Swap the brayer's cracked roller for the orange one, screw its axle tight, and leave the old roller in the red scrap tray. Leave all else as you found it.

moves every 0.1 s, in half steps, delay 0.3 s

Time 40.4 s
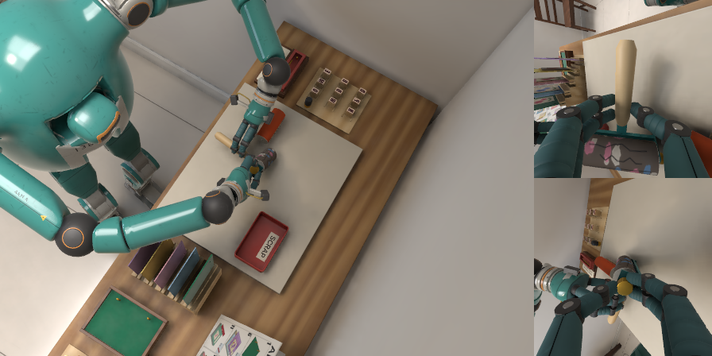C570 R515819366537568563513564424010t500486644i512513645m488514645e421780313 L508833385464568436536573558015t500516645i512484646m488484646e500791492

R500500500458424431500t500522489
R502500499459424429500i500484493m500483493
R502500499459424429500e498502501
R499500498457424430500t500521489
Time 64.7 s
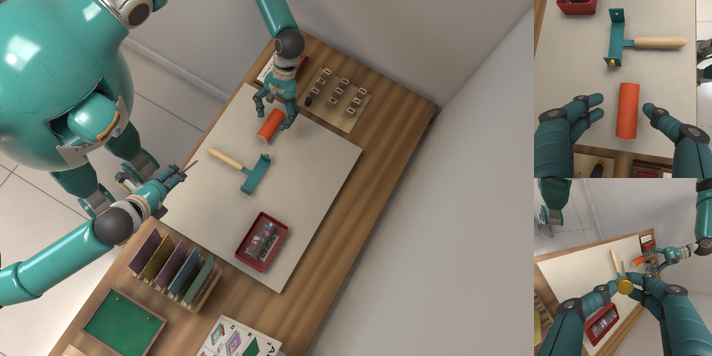C570 R468787347537568563552428547010t500486644i512514646m488513645e382772283 L530826408490591459413511547053t500536645i512465646m488466647e501770498

hold
L498522501
L498542501
L498548501500498500500t500496500i500503500m500503500
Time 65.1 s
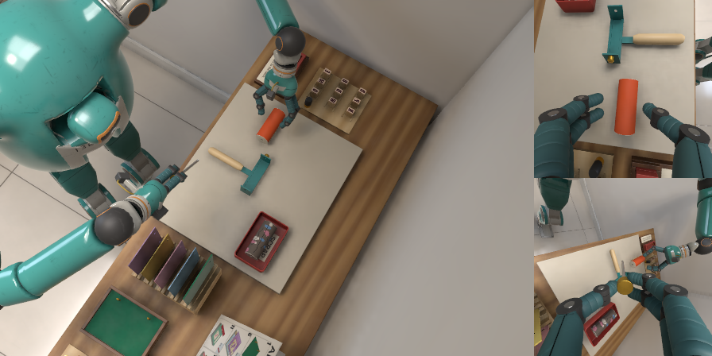C570 R468787347537568563552428547010t500486644i512514646m488513645e382772283 L530826408489591459413511547053t500536645i512465646m488466647e501770498

L498546501t500497500
L497542499t500494499i500505499m500505499
L500532500t500500501i500501500m500501500
L500518500
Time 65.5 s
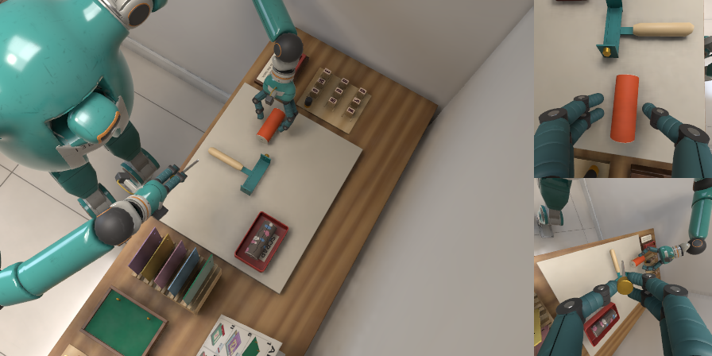C570 R469787347537568563552428547010t500486644i512514646m488513645e382772283 L529834408490591459412511547051t500534645i512466646m488467647e500774498

L500506500t500502501
hold
Lt500495500i500504500m500504500
Lt500494500i500505500m500505500
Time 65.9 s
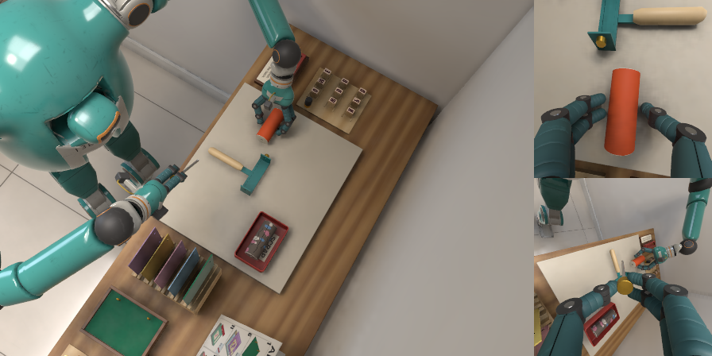C570 R468787347537568563552428547010t500486644i512514646m488513645e382772283 L529840408490591459412511547048t500533646i512468646m488468647e500778497

Lm500505500
Lt500494500i500505500m500505500
Li500505500m500505500
Lt500498499i500501500m500501500
Lt500488496i500507498m500508498
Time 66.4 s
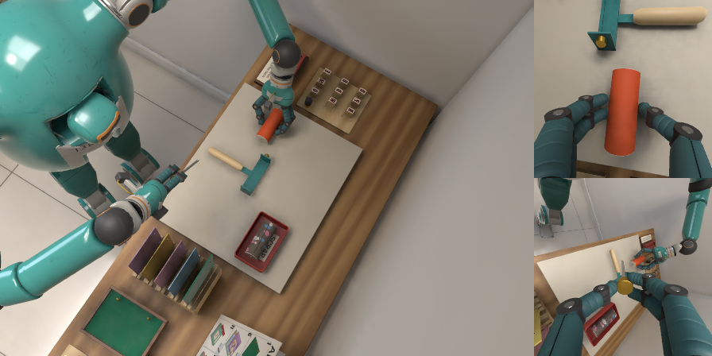C570 R468787347537568563552428547010t500486644i512514646m488513645e382772283 L529840408490591459412511547039t500529646i512472646m488472647e500778497

Lt500478492i500514496m500516495
Lt500475490i500517494m500519493
Lt500478491i500516495m500518494
Lt500479492i500517495
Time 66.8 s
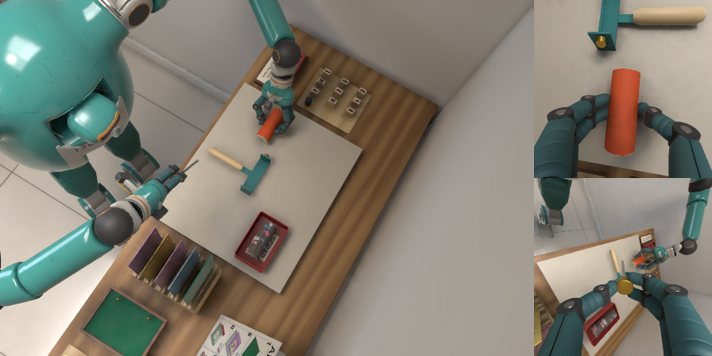C570 R468787347537568563552428547010t500486644i512514646m488513645e382772283 L529840408490591459412511547036t500527646i512474646m488474647e500778497

Li500516496m500517495
hold
L500498500t500480493
L500484500
L500468500
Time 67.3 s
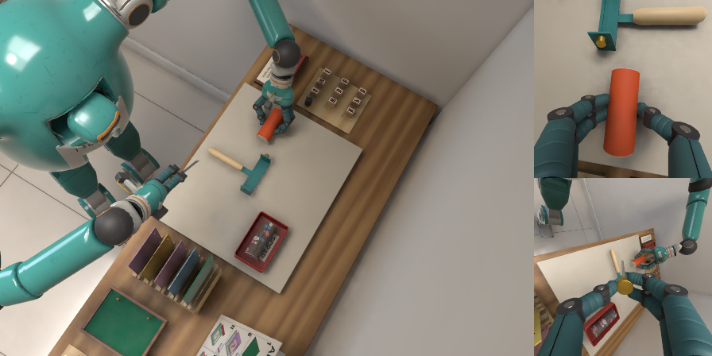C570 R468787347537568563552428547010t500486644i512514646m488513645e382772283 L529840408490591459412511547033t500525645i512475646m488475646e500778497

L497454497
L493452490t500481493i500515495m500516495
L482460474t500481494
L472472458t500482494
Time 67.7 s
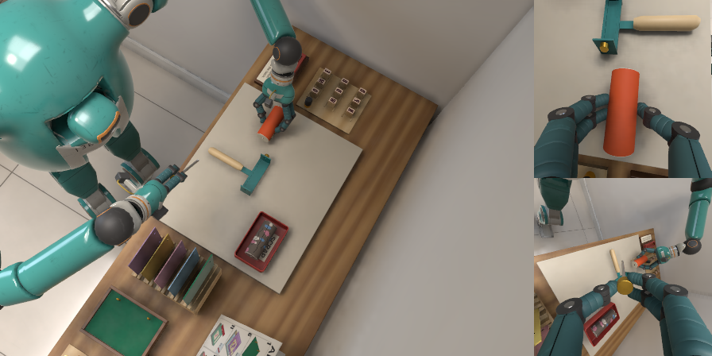C570 R468787347537568563552428547010t500486644i512514646m488513645e382772283 L529834408490591459412511547033t500525645i512475646m488475646e500774498

L463482442
L457488436
L457490436
L459490442
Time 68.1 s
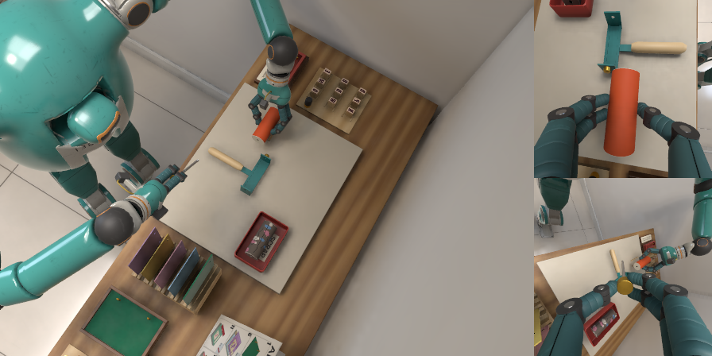C570 R468787347537568563552428547010t500486644i512514646m488513645e382772283 L525828401490591459412511547033t500525645i512475646m488475646e502773496

L469492453
L478496469
L489498485498500501500
hold
